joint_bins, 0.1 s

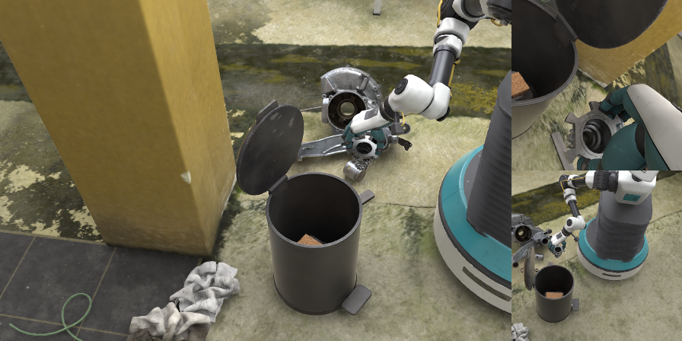R joints -19 38 132 -12 -77 95, 319 -397 395, -1 3 -100, 48 -88 -3, 51, tips 15 14 124, 21 80 125, 4 79 125, -13 86 122, -28 77 110. Torso joints 8. Camera 1152 203 1441, -41 -54 -74, -73 68 -9

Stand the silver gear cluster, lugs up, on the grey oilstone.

129 126 112 128 142 129 95 128 128 128 128 128 128 128 128 128 128 128 128 128 128 128 128
